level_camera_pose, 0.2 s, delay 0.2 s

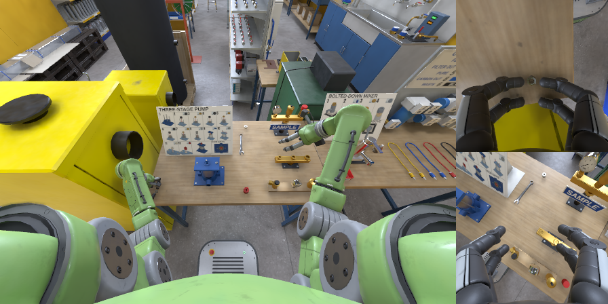R 281 518 427, -28 87 41, 82 0 57, 86, tips 19 -51 147, 18 51 147, -18 51 147, -18 -50 147. L -408 807 302, 0 100 0, -23 0 -97, 21, tips 18 18 131, 18 -19 130, -18 -19 130, -18 19 131. Base. Head 0 55. Camera 807, 0 82 57, 100 0 0
R570630357472587541582500557086t500500500i500500500m500500500r500500500 L398702325500600500477500403021t500500500i500500500m500500500r500500500 B500500500 E500500

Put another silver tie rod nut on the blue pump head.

Rm500501500r500499500 L398702325500600500477500403008t500495500i500508500m500508500r500492500
